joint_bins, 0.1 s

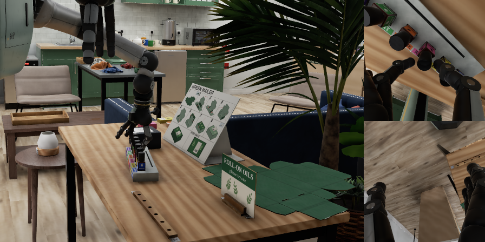R joints 164 55 -134 131 -84 42 63, 366 -303 499, 0 0 -100, 0 100 0, 126, tips 0 -75 145, 23 74 147, 0 74 147, -23 74 147. L joints 64 69 -89 96 -73 -14 -110, 418 462 100, -7 8 -99, 70 -70 -11, 30, tips 0 24 145, 23 -94 136, 0 -23 147, -23 -94 136. Torso joints 853. Base. Camera 487 -1164 566, 5 97 -22, 100 -5 3

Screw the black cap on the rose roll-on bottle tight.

128 128 128 128 128 128 128 255 128 128 128 128 128 128 128 128 128 128 128 128 124 128 133 124 127 133 167 61 128 128 128 128 128 128 128 128 128 128 126 126 128 128 128 128
